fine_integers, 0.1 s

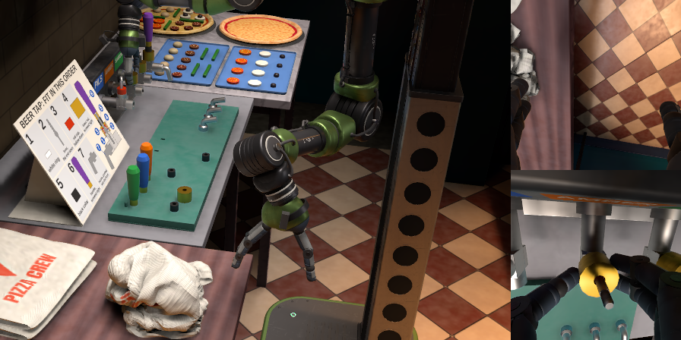R 698 -266 129, 2 -18 -98, 16 -97 18, 28, tips 0 -23 145, 12 22 146, -12 22 146. L 183 516 103, 10 17 -98, -100 -1 -10, 126, tips 0 75 145, 12 -74 147, -12 -74 147. Base. Camera 108 1697 994, 9 -86 -50, -99 -14 6
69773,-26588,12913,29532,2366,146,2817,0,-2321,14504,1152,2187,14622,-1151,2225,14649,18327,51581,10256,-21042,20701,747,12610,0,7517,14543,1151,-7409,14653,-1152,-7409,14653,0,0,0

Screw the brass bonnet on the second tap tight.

69825,-26557,12926,29331,-4801,-424,1357,0,-822,14008,1152,1215,14342,-1152,1115,14312,18320,51582,10245,-21042,20705,763,12610,0,7519,14542,1151,-7410,14652,-1152,-7410,14652,-2,-4,-3
